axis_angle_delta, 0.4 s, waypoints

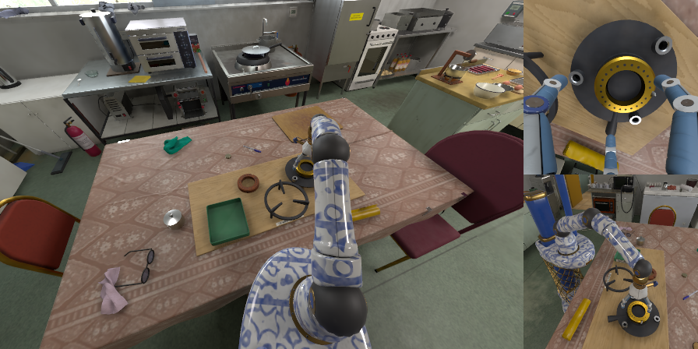R 670 -35 122, 1 0 -100, 47 -88 0, 134, tips 0 -76 147, 65 38 146, -65 37 147. Base. Camera 17 157 795, 64 5 -77, 8 -100 0

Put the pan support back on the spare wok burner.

position: -7.3 2.7 0.4; rotation: -0.01 -0.04 1.00 24.9; gripper: 13.4; thumb: 0.0 0.1 0.0; index: 0.0 0.0 0.0; middle: 0.0 0.0 0.0
base: 0.0 0.0 0.0
